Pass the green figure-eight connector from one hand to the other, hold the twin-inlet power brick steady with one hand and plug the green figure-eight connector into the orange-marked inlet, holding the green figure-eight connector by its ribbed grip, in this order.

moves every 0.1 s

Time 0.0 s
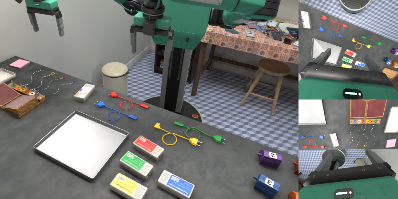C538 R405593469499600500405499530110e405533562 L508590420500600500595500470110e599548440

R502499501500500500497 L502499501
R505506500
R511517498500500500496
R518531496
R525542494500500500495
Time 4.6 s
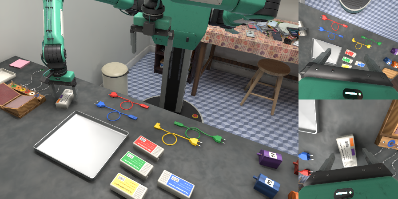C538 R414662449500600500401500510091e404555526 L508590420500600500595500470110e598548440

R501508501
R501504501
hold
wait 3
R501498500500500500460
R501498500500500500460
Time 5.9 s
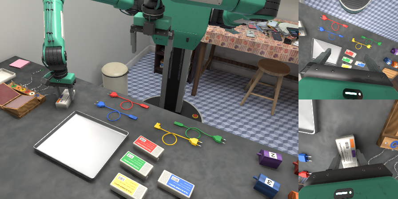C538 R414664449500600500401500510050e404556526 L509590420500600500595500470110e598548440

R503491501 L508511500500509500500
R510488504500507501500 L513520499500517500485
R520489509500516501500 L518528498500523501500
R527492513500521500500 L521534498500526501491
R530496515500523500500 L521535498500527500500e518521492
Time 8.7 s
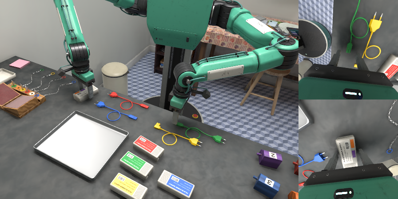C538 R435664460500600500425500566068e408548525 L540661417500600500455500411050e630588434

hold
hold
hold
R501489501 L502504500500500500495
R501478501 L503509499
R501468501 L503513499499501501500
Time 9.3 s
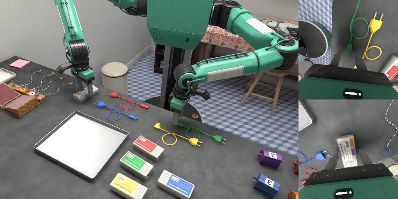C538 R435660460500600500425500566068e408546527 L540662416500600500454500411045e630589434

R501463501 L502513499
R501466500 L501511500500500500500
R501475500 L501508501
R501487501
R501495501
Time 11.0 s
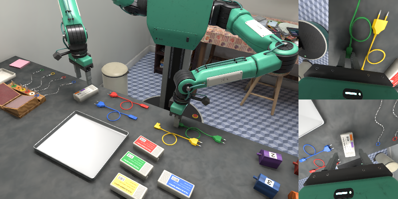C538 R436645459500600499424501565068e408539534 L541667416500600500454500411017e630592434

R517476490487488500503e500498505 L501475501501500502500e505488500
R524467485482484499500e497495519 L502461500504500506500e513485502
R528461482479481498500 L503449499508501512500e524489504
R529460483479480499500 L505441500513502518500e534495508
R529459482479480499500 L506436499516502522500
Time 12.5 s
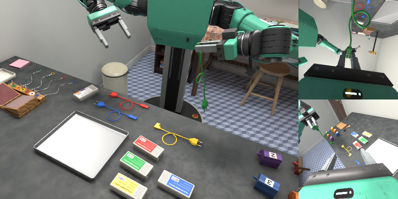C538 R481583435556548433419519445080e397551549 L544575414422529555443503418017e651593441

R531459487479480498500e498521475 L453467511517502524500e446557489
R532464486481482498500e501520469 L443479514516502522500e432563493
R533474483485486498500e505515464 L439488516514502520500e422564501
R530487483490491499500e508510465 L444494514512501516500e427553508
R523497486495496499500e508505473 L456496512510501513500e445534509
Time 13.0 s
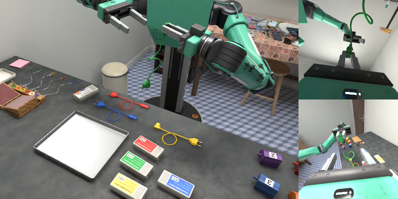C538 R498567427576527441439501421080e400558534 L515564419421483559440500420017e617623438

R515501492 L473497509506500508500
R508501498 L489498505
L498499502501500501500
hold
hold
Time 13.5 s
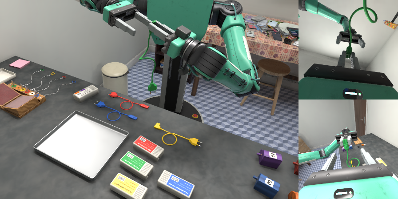C538 R502568425577525441439500421080e401558530 L508563421423474558439500420017e609627440

hold
hold
hold
R507499498499500501470
R512499495499501502468
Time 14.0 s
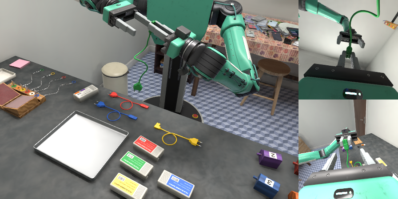C538 R502568424577525441439499421066e402557529 L508563421423474559439500420017e609627440

R515499492499502502500
R515500492499502502488
R512501494499501501500
R507501496
R503501498
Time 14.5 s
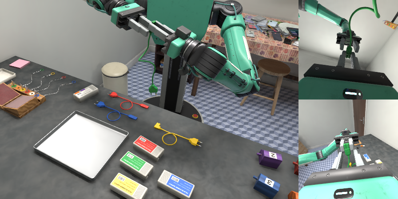C538 R509568420575526439438497422036e406551525 L508563420423474559439500420017e609627440

hold
hold
R501499502500500500464
hold
hold
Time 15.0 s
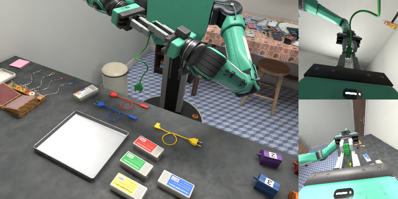C538 R509569420575526439438497422018e407551524 L508563420423474558440500420017e609627440

hold
hold
hold
hold
hold
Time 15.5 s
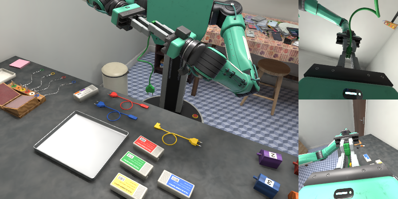C538 R509569420575526439438497422017e407551524 L508563420423474558440500420017e609627440

hold
L501499502500500500519
hold
hold
hold
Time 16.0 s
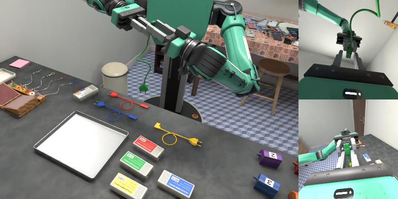C538 R509569420575526439437497422017e407551524 L508563421423474558440500420036e609627440

R500499502500500501500 L503500499499500500504
R496499503501500502500 L507501496
R490500506503500503500 L510502493500500500510
R484500509504500504500 L511503492
R478501511505500506500 L508507496496501500500
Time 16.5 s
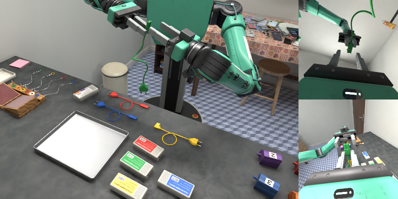C538 R504569422574531440438497422017e405551528 L511565418423474558440500420050e611627440

R470502514507500508500 L498515506487503500500
R463503517509500509500 L486522516480505499500
R456503520510501511500 L479525522477505498500e485486495
R450504522512501513500 L476525524475505498500e485485495
R445504525514501514500 L476524525475505499500e483485495
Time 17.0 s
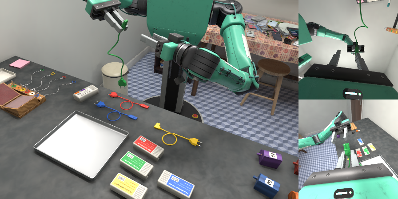C538 R482571430565554446437498422017e400549541 L504576425428499569433475430050e606623438

R441505526514501515500 L476525524475506498500
R440504526514500516500 L477525523475506498500
R439504527515501516500 L477525522475505498500
R440503527515501516500 L477524522476505499500
R440503527515501516500 L477524521476505499500
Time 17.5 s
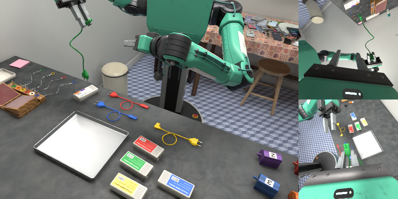C538 R448574443544581462436499423017e399546552 L490590437436535569425451455050e597616436

R440504527515501516500 L477524521475505498500
R441505526514501516500 L477524520475505498500e483484499
R445509525513501515500 L477524520475505498500e483482499
R450514523513501514500 L477523520475506499500
R456520520511500512500 L476523519476506499500
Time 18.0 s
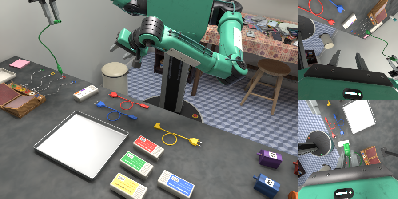C538 R417579455519597484435500424017e399544556 L475604447445566551419442489050e587608436

R464527516509500510500 L477523519476505498500
R471535514508501509500 L477522519476505498500
R478541511507501508500e495513498 L476521519475505499505
R485546508505500506500 L476521518475505499500
R492552505503500504500 L477521517476505499522
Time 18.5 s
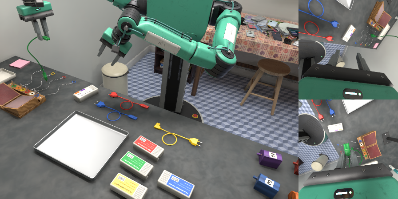C538 R401599461504600497434500425017e397550557 L461617456453586521417449523055e574601438

R500557504502500503500 L477520518476505499500
R506559503501500502500 L477520517476505499517
R510558502501500501500 L476519517476505499500
R513557502501500501500e498509488 L477521517475505499500
R514552502e500505486 L479524514476506499500
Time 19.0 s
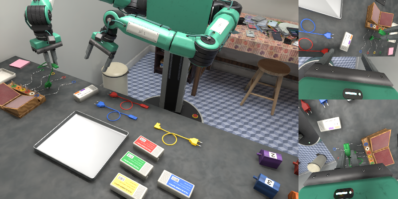C538 R403632462501600500434500425017e395557554 L447629465457589485419470551092e558593445

R515547502e503499483 L482527510477506499500
R514539502500500501500e504497482 L487530504480504499500
R514533502e503500484 L491532500483503499500
R513527502e503499485 L495532497486503500500
R511520502e504496486 L498529496488503500500
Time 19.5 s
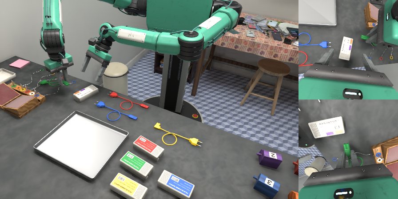C538 R410653463500600500434500425017e397556546 L440646466458581458423493564092e548593452

R509512501 L499523496491502500500
R506507501 L500515498494501500500
R503503501 L500507499497501500500
L501501500
hold
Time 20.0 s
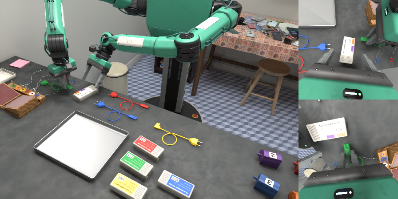C538 R412658464500600500434500425017e397555543 L439653465457576451425500566092e546596453

hold
hold
hold
L501505500
L501511499
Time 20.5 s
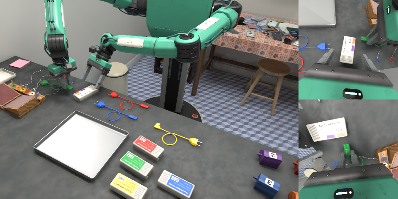C538 R412658464500600500434500425017e397555543 L439655464457576451425500566092e546596453

L500515499
L500516498500501500500
L500516499
L500514499
L500510500
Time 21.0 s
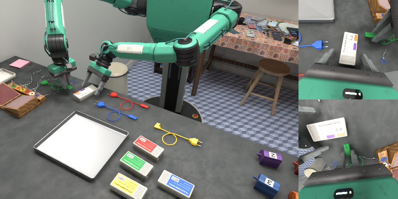C538 R412658464500600500434500425017e397555543 L439664463457577452426500567092e546601454

L501507500
L501503500
L501500500
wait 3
R502501501 L501499500500500500460
R504505502500501501500 L501499500500500500460
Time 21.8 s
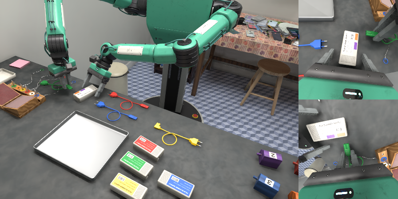C538 R412658464500600500434500425017e397555543 L438665463457577452426500567082e546602455

R505509502 L501499501500500500460
R505511502499501502500 L502499501500500500460
R505511502 L502499501500500500490
R506510502500500502500 L501499500500500500490
R506506500 L501499500500500500490
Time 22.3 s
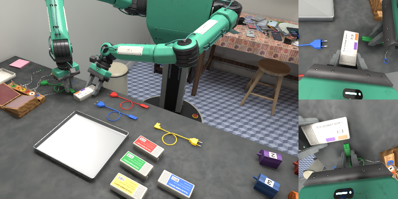C538 R415664465497600500433498425017e398556540 L438665463457577452426500567050e546602455

R506502499
R504500498
R503499499
hold
hold
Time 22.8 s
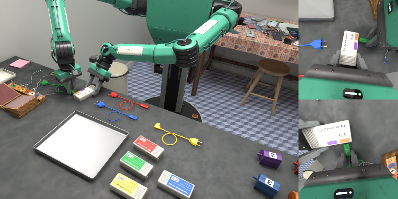C538 R416665464497600500434498425017e399556538 L438665463457577452426500567050e546602455

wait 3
R502499499499500501500
R503499498
R504499498
R504499498
R503498498
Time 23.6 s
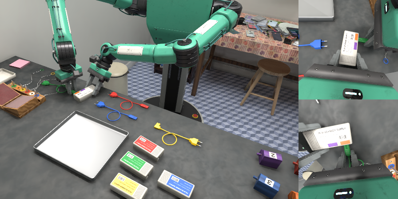C538 R417665463496600499434496425017e399556537 L438665463457577452426500567050e546602455

R503498499 L501499501
R503499499
R503499498499501500500
hold
R502499499
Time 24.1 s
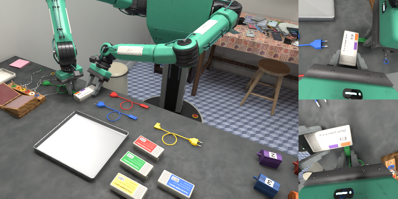C538 R418665462496600499433496426017e399556536 L439665463458577452425500566050e546602455

hold
L500499502
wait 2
R502499499 L500499503
R504499498 L499499504500502500500
R505499497 L498499505500503500500
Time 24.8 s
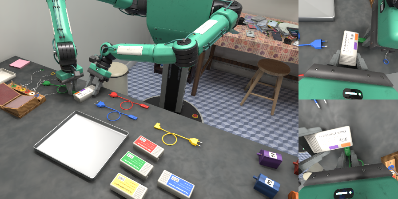C538 R419665462496600499433496426017e400556535 L438665463458577451425501566050e545602455

R506499495 L497499506
R507499494500499500500 L495499507501504500500
R508498494 L494499509501506501500
R508498495 L494499509
hold
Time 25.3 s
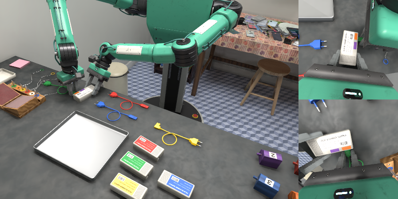C538 R420665460494600500433496426017e401555533 L438665463458577451425501566050e545602456

R507498497
hold
hold
hold
hold
R507498497 L496499508
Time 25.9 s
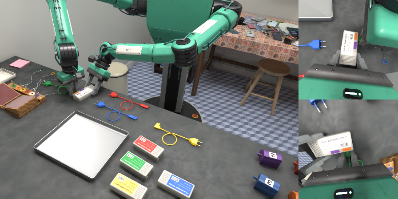C538 R420665460494600500433496426017e401555532 L437665464458577452426501567050e544602456

R508498496
R507498497 L497499506500504501500
R505498499 L500499504501503501500
R503498501 L502499501501502501500
R501498502 L504499499500501501500
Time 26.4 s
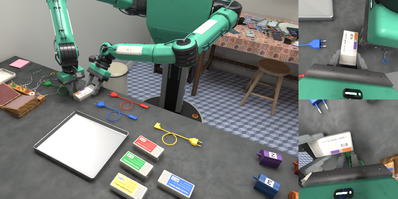C538 R420665460495600499433496425017e401555533 L438665464457577452426501567050e545602455

R500498502 L504499498500499501500
R499498503 L505499497500498500500
R499499503500501500500
R499499502 L504499497
L503499498
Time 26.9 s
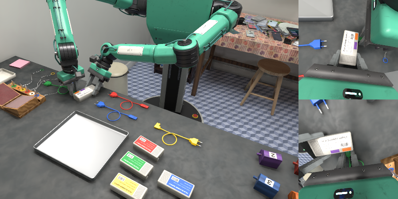C538 R421665460497600498433496426017e400556534 L438665464457577453426500568050e546602455

R500499501 L502499499500498500500
Le496496502
L502499499500499500500
hold
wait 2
R500498501500500500517 L502499500500499500522
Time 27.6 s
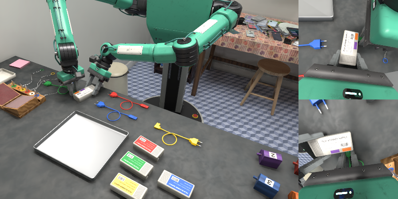C538 R420665460496600498433496426017e401556533 L438665464457577453426500567050e545601455

hold
hold
hold
R502497501 L502496501
R502493501 L503491502
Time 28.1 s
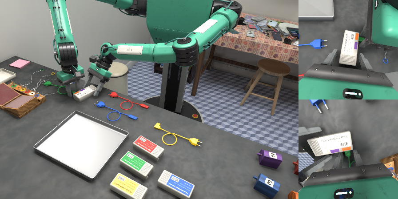C538 R420665460496600499433496426034e400556534 L439665464457577452425500567072e545601455

R502484501 L506483504
R502473501 L508474508
R502464501 L510464510
R502457501 L512455512
R503459501 L512456512
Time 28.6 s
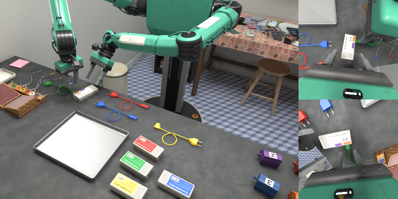C538 R421650460496600498433496426034e400550540 L442649468457577452426500567072e547592452

R503466501 L510463510
R502479501 L506477506
R501491500 L503490503
hold
hold
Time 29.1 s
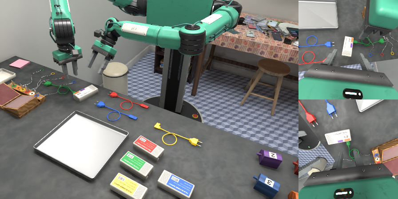C538 R421640460496600499433496426034e401546543 L445639471457577452425500567072e548587451

R501498501
hold
hold
hold
L501499500
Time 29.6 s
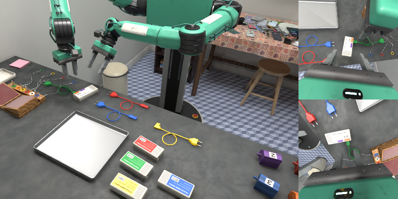C538 R421640461496600499433496426034e401546543 L445639471457577452425500567072e548587451

hold
hold
hold
hold
hold
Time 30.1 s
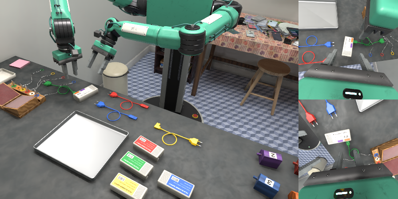C538 R421640460496600499433496426034e401546543 L445639471457577452425500567072e548587451

done
